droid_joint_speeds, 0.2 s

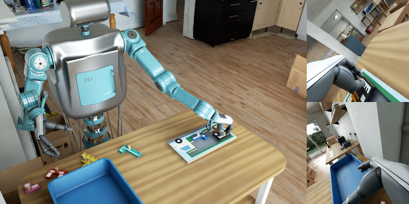R joints 9 21 18 141 32 -88 83, 465 -283 1023, 53 67 -52, 66 -71 -23, 96, tips 15 -12 123, 21 106 124, 4 106 125. L joints 59 13 -15 41 -28 -82 71, 633 448 847, -6 22 -97, -33 -92 -19, 7, tips 16 -35 124, 21 -56 125, 4 -57 125. Torso joints 301. Base. Camera 1310 -431 1706, -70 47 -54, 55 83 0

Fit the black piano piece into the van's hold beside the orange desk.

[0.00, 0.00, 0.00, 0.00, 0.00, 0.00, 0.00, 0.00, 0.000, 0.000, 0.000, 0.000, 0.000, 0.000, 0.000, 0.000, 0.000, 0.01, -0.02, -0.01, -0.12, -0.02, 0.09, 0.07, 1.00, 0.000, 0.000, 0.000, 0.000, 0.000, 0.000, 0.000, 0.000, 0.000, 0.000, 0.000, 0.000, 0.00]
